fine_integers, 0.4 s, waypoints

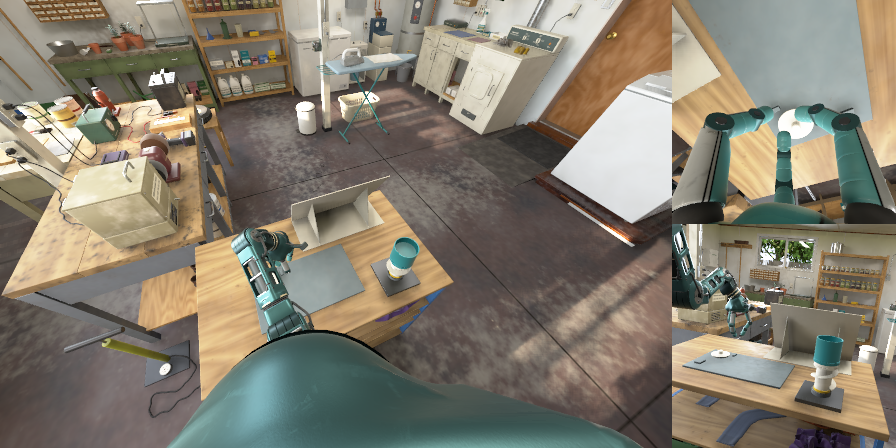R 539 57 983, 0 -5 -100, -68 73 -4, 30, tips 0 -23 152, 20 12 152, -20 11 152. Base. Camera 104 -20 1713, 60 -16 -78, -26 -97 0
53909,5705,98348,11374,-29088,755,2991,0,-2343,15204,2033,1174,15169,-1980,1143,15196,0,0,0

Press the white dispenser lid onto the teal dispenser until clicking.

53747,13866,91910,14231,-27994,-41,3267,0,-2433,15232,2176,1246,15208,-2157,1228,15237,-1,0,1
